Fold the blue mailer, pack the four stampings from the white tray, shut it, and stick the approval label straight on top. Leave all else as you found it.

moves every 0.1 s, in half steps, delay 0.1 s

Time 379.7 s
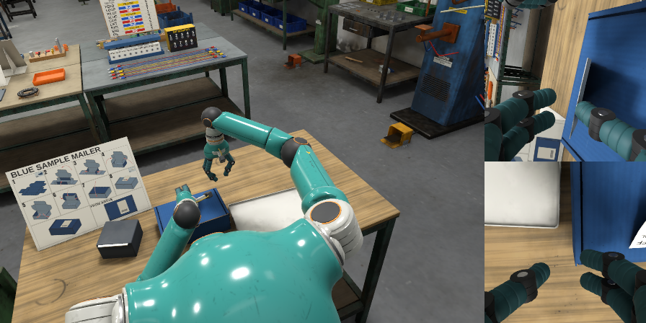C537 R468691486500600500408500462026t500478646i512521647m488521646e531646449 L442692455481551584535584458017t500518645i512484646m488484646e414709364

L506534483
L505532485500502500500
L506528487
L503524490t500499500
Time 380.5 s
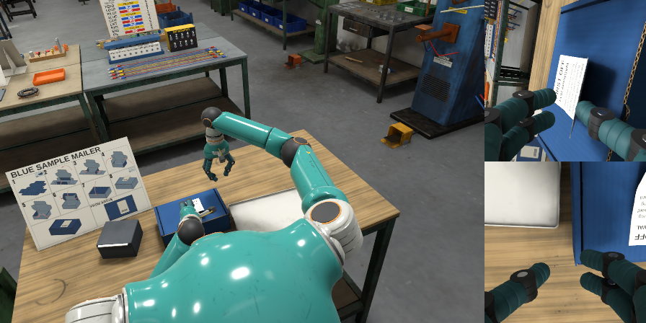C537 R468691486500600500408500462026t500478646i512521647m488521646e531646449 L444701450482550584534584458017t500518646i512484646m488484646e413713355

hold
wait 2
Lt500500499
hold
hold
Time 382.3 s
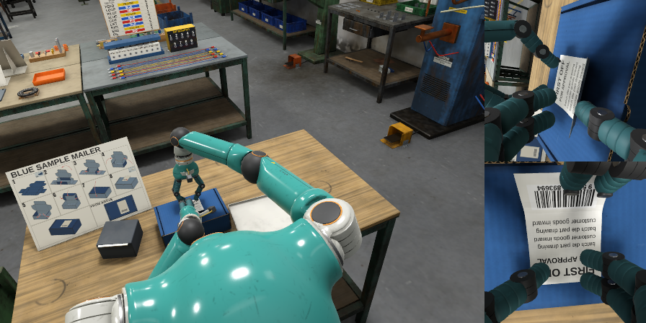C537 R440707471499598481408492462027t500478646i512521647m488521646e501650440 L444701451482550584534584457016t500517646i512484646m488484646e413713355

R500522500
R500520500
R500526500
R499528498
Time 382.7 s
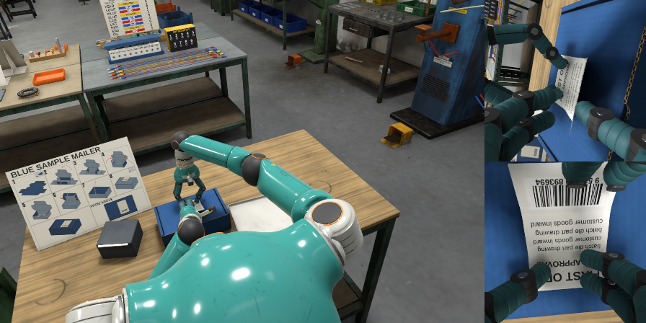C537 R440709471500598482408493462025t500479644i512521647m488521646e501651439 L444701450482550584534584458016t500517646i512484646m488484646e413713355

hold
R497526499 Lt500501500
hold
Rt500500501i500498499m500499500
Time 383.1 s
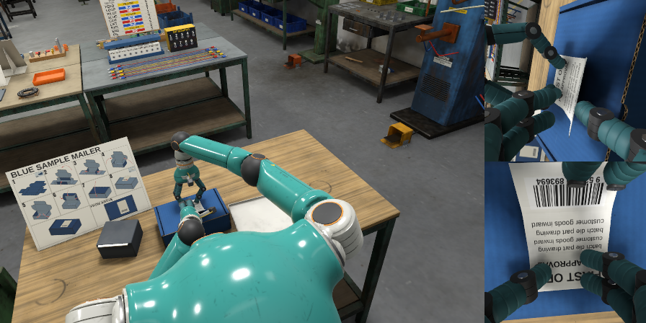C537 R440709471500598482408493462025t500479644i512521647m488521646e501651439 L444702450482551584534584457016t500517646i512484646m488484646e413713355

Rt500504499i500495498m500496499
Rt500508498i500492497m500493498
R497524499t500511497i500491497m500490497
R500512500t500512497i500492498m500489498
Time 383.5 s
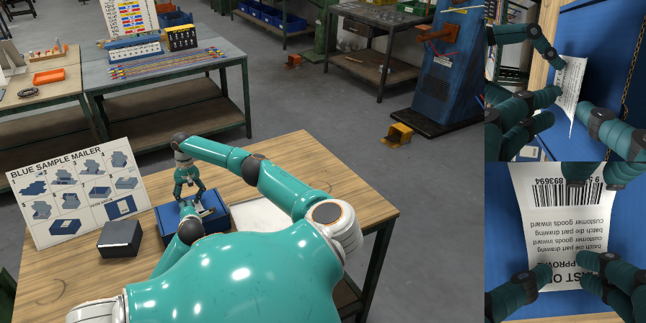C537 R440709471500598482408493462018t500482643i512516645m488520645e501651439 L444702450482551584534584457017t500518646i512484646m488484646e413713355

R503498503t500506499i500495499m500492499
R508482499t500500501i500501501m500497501
R507472491t500487505i500511504m500509504
R509476479i500511503m500510503 L502500499
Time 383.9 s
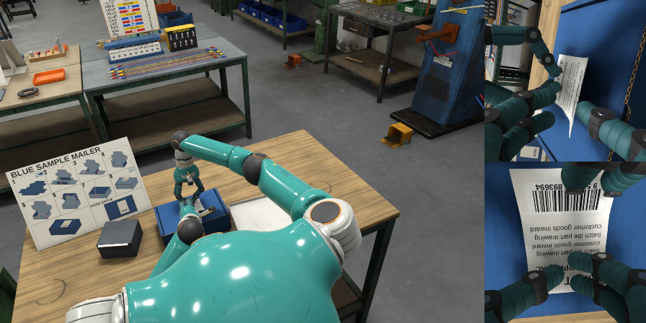C537 R440707470499598481408492462005t500490641i512511644m488512644e502652440 L444701451482550584534584457017t500518646i512484646m488484646e413714356

R510490477m500508502 L500504500
R506500487 L500506500
hold
Lt500499500
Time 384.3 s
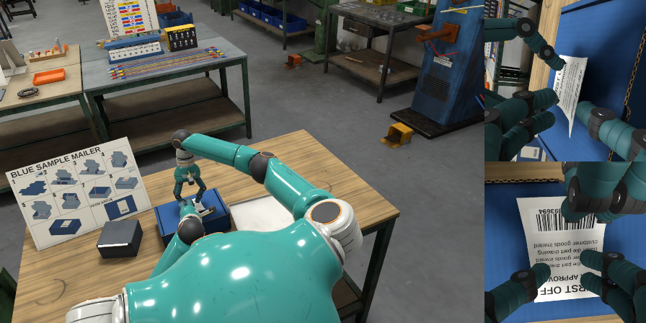C537 R441704467499598481408492462026t500478645i512521646m488521646e507652442 L444701451482550584534584458017t500518646i512484646m488484646e413713355

R500500500500500500500 L500500500
R503506492 L500502500
R507514484 L499508498
R508522486 L497510499
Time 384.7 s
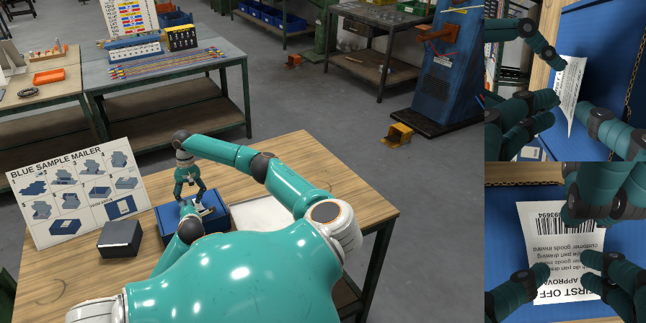C537 R442705466499598482408492462026t500478646i512521646m488521647e508653442 L444701451482550584534584458016t500517646i512484646m488484646e413713355

R502522495 L497508499
R499522498
R499522498 L500504500t500500499
R501524497
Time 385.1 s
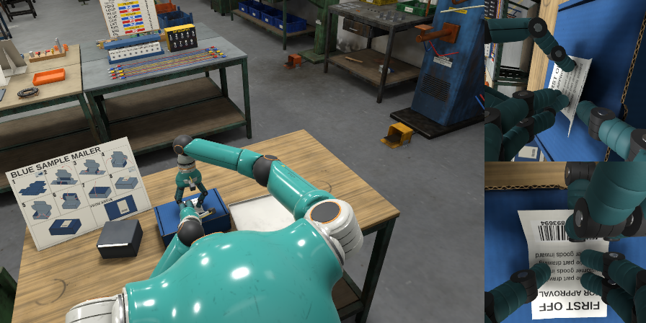C537 R442708465499598482408492462026t500479645i512521646m488521646e510656442 L444703451481550584534584458018t500519646i512484646m488484646e413714354

R502528499497500499500
R501530497
Rm500499501 Lt500497499
Rt500497502 Lt500499500
